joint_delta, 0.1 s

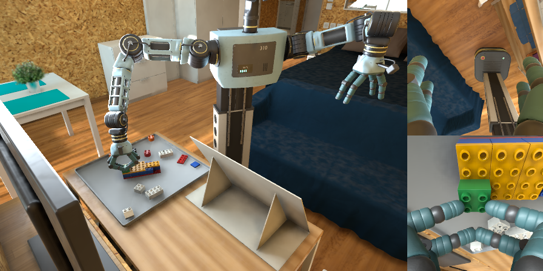R joints 47 107 -99 93 -64 26 58, 267 -604 52, 27 0 -96, -1 100 0, 20, tips 19 -18 108, 19 18 108, -19 6 108, -19 -5 108. L joints 118 42 -103 85 -70 98 -47, 508 216 393, 0 0 -100, 0 -100 0, 112, tips 19 66 131, 19 -66 131, -19 -66 131, -19 66 131. Torso joints 772. Base. Camera 1164 -471 733, -83 19 -52, 23 97 -2

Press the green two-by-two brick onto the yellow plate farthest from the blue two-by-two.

R500484490487509490493485t500506498i500491495m500492494r500508494 L500497500497500501500500
